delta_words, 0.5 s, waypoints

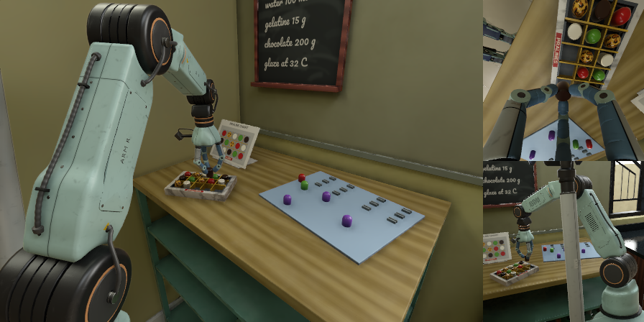R -121 344 771, 2 100 1, 59 -1 81, 21, tips 0 -19 146, 16 9 146, -16 9 147. Base. Camera 454, -1 39 92, 100 3 0

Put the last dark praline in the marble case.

R left 53 down 53 away 21 ccw 3 tipleft 1 close 15t500505498i495497497m506496497 B500500500
